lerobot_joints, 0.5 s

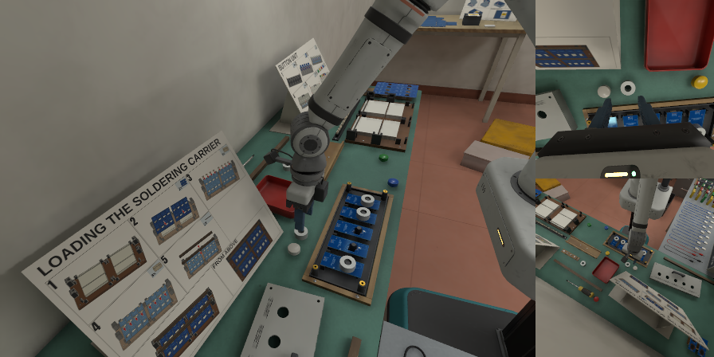R joints -16 40 109 -1 30 24, 560 138 875, 3 0 -100, -13 -99 -1, 46. Torso joints 539. Base. Camera 451 613 1370, 30 -73 -61, -94 -33 -6
{"j1.pos": -15.6, "j2.pos": 39.6, "j3.pos": 108.5, "j4.pos": -0.8, "j5.pos": 30.0, "j6.pos": 23.5, "grip.pos": 42, "t1.pos": 538.6, "forward.pos": 0.0, "left.pos": 0.0, "turn_left.pos": 0.0}

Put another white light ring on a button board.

{"j1.pos": -14.1, "j2.pos": 43.7, "j3.pos": 104.6, "j4.pos": 0.1, "j5.pos": 31.4, "j6.pos": 20.6, "grip.pos": 42, "t1.pos": 538.6, "forward.pos": 0.0, "left.pos": 0.0, "turn_left.pos": 0.0}
